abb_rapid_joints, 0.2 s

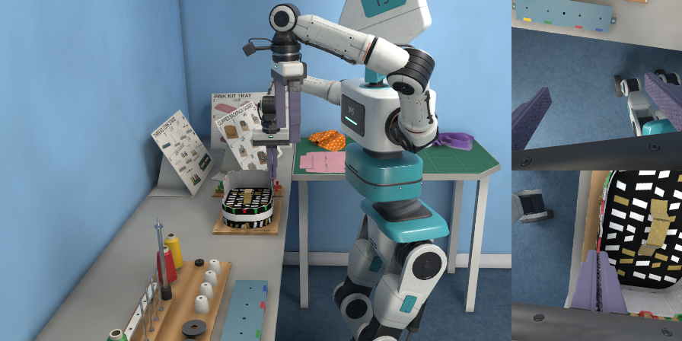R joints 105 56 -106 126 95 -83 -5, 361 -216 146, 0 0 -100, 96 -28 0, 3. L joints 150 43 -124 76 -53 111 -153, 430 329 463, 0 0 -100, 0 -100 0, 128. Torso joints 375. Base. Camera 705 1496 790, -15 -93 -34, -98 18 -4
T_ROB_R: MoveAbsJ [104.7,55.5,-105.5,126.1,94.7,-82.7,-4.8], vmax, fine, tool0;
T_ROB_R: g_MoveTo 2.5;
T_ROB_L: MoveAbsJ [150.2,42.9,-123.7,75.7,-52.8,111.4,-153.0], vmax, fine, tool0;
T_ROB_L: g_MoveTo 128.0;
Set_torso [374.7];
Set_base [0.0,0.0,0.0];

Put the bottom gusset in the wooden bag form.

T_ROB_R: MoveAbsJ [102.8,55.0,-106.4,125.9,92.4,-81.2,-4.2], vmax, fine, tool0;
T_ROB_R: g_MoveTo 0.0;
Set_base [-0.2,0.0,0.0];
